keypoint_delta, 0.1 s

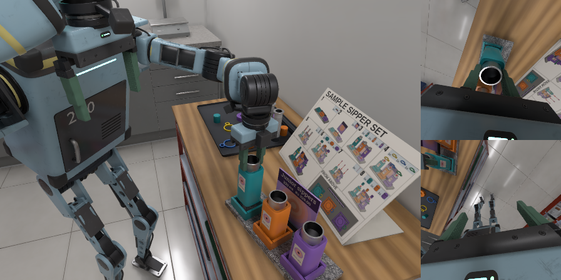R -177 200 421, 0 100 0, -48 0 -88, 110. L 99 460 550, -1 100 -1, 86 2 51, 43. Base. Camera 658, -1 57 82, 100 2 0

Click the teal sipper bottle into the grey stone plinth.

R500500500 L500512499491500495508501505 B500500500
